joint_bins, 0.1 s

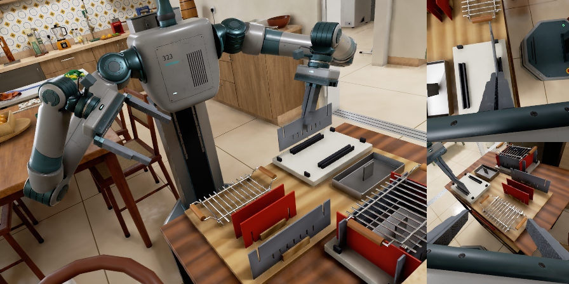R joints 28 48 10 142 -85 94 29, 451 -236 1011, 40 66 -63, 62 -70 -34, 128. L joints 54 55 -42 126 92 -95 -23, 486 226 893, 3 -38 -93, -100 -7 0, 3. Torso joints 616. Camera 1137 -343 1332, -82 31 -48, 45 87 -20

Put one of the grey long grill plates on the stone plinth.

128 128 128 128 128 128 128 255 128 128 128 128 128 128 128 0 128
